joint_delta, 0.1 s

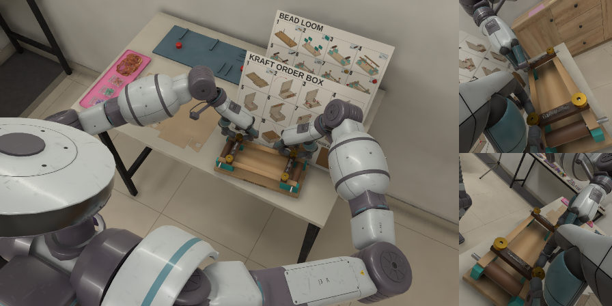R joints 66 44 -56 86 97 -78 -74, 673 -196 883, 2 0 -100, -23 97 0, 9, tips 25 39 132, 26 82 134, 9 54 81. L joints 59 31 -53 98 68 -69 -28, 654 -1 882, -1 1 -100, -24 97 1, 10, tips 24 -38 133, 26 -82 135, 9 -54 82. Torso joints 525. Base. Camera -40 -398 2068, 45 28 -85, 47 -88 -5

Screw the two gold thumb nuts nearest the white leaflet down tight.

R549449457427523361299497t499502500i500497500m500500509 L452508518573310520782499t500500499i501503499m500499510 B500500500
